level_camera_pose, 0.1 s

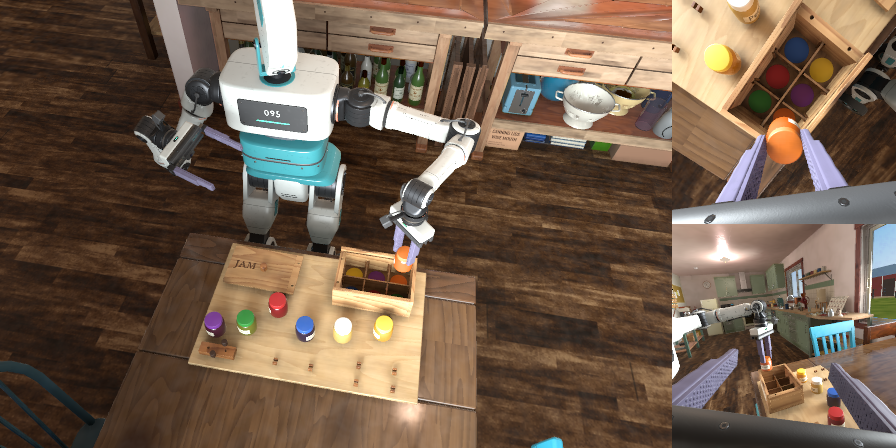R -282 949 944, 88 7 -47, -47 25 -85, 128. L 221 1147 799, 0 100 0, -58 0 82, 47. Base. Camera 1325, 2 79 62, 100 -2 0
R430737486588507453453525415128 L555787450500600500442500582047 B500500500

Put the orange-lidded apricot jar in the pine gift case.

L555789449500600500443500582038
